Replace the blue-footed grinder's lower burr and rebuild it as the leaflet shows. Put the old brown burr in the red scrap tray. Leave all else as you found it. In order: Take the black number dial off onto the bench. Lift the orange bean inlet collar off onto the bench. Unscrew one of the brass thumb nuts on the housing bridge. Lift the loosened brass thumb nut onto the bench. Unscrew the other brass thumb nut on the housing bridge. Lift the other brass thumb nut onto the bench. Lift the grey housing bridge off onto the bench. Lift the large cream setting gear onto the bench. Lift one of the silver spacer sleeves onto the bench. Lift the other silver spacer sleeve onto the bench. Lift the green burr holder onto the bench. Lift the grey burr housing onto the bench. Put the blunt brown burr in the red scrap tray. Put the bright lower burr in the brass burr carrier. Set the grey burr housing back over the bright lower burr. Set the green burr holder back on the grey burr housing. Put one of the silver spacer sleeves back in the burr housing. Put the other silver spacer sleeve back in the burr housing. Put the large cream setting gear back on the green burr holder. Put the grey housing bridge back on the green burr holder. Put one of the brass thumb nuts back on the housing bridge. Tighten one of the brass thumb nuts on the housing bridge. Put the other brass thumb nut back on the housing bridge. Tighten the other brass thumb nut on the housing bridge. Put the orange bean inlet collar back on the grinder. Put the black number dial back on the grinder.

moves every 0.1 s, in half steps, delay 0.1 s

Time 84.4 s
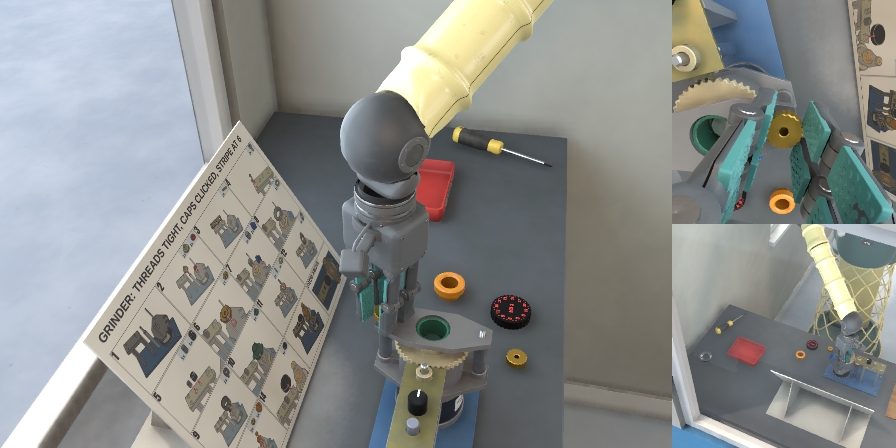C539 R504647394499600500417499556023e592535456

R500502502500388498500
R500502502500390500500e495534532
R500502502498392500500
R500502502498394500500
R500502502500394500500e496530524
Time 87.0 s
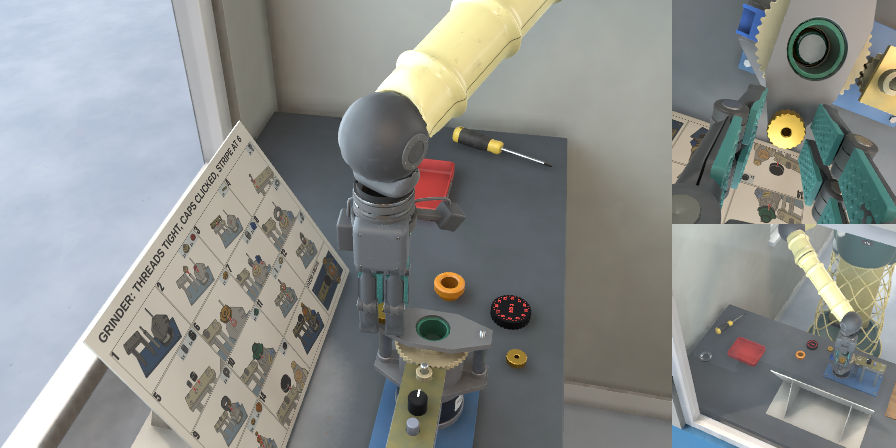C539 R504647395500600499463499407037e591550468

R500500498500604500500e501476482
R500500500500604500500
R500500500500606500500e503474480
R500498500500608500500
R502500498500608500500e504472476
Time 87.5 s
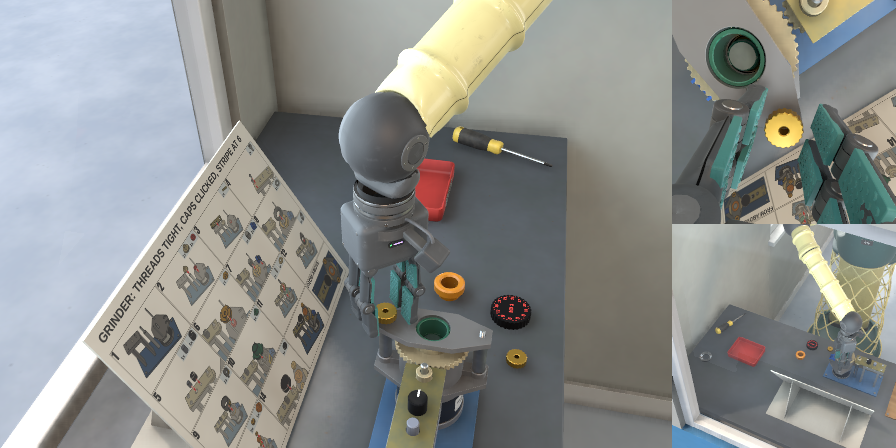C539 R504648395499600499402499480037e591542463

R500498500500610500500
R500498500500608498500
R500498500500610498500e505470468
R500498498500612500500
R502500498500610500500e506470464
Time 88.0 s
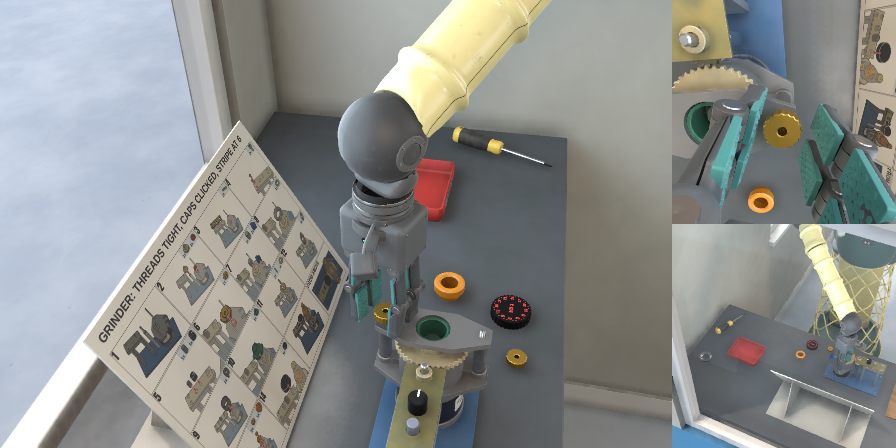C539 R504648394500600499433500574037e592534454

R500498500500608500500
R500500500500610500500e507472459
R500498500502612500500
R502500498502610500500e508474453
R500498498500608500500
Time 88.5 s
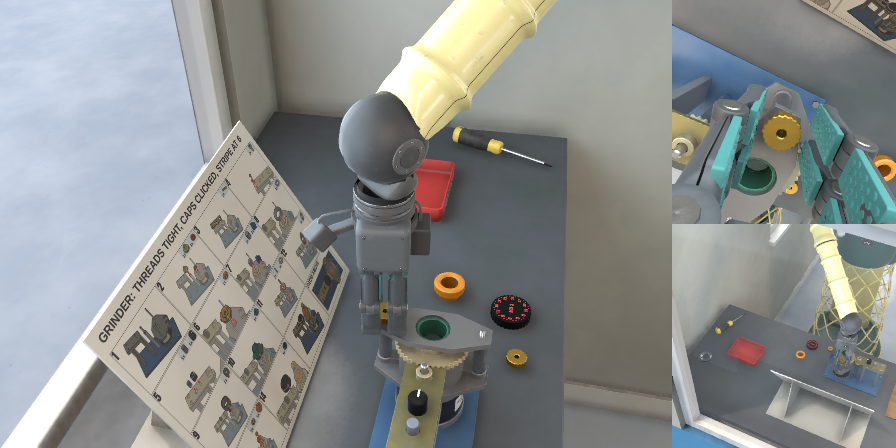C539 R504647394499600500529500596037e594526443

R500500500500610500500
R500498500500610500500
R500498498500610500500e509480447
R502498500500610500500
R500500502500610500500
